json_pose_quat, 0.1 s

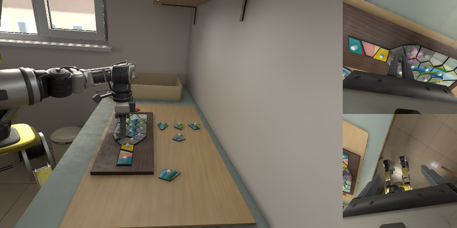R 320 -118 331, 0 0 -100, 0 -100 0, 110. L 279 350 70, 0 0 -100, -84 54 0, 12. Base. Camera 856 -6 431, -63 67 -39, 71 71 7
{"right": {"position": [0.320, -0.118, 0.331], "rotation": [0.000, 1.000, 0.000, 0.000], "gripper": 0.110}, "left": {"position": [0.279, 0.350, 0.070], "rotation": [0.000, 0.477, -0.879, 0.002], "gripper": 0.012}, "base": [0.000, 0.000, 0.000]}

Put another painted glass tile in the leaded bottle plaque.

{"left": {"position": [0.279, 0.351, 0.067], "rotation": [-0.002, 0.477, -0.879, 0.002], "gripper": 0.000}}
